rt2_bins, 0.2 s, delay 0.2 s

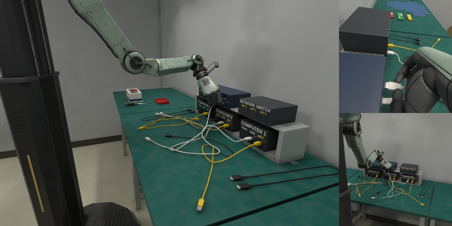R 717 102 946, 43 7 -90, -5 -99 -10, 1, tips 17 43 127, 24 71 129, 8 55 76, -13 52 67. Base. Camera 392 -838 1211, 6 95 -30, 100 -7 -2

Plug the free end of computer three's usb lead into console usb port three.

0 129 128 129 122 130 127 255 128 128 128 128 128 128 128 128 128 128 128 128 128 128 128
